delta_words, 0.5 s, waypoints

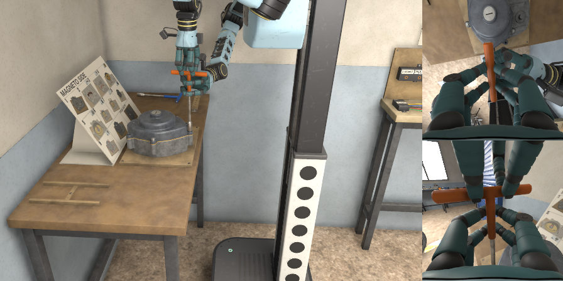R -79 427 1158, -45 -3 -89, -89 1 45, 0, tips 19 -7 130, 19 4 130, -19 5 129, -19 -5 130. L -72 371 1170, 0 100 0, 26 0 96, 7, tips 19 8 130, 19 -16 130, -19 -12 130, -19 12 130. Base. Camera 1520, 0 47 88, 100 0 0

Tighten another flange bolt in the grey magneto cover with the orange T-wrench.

R away 1 tipaway 0t500514492i500480487m500480488r500521487 L down 1 near 1 cw 72 close 7t500486493i500523489m500520490r500479489 B500500500
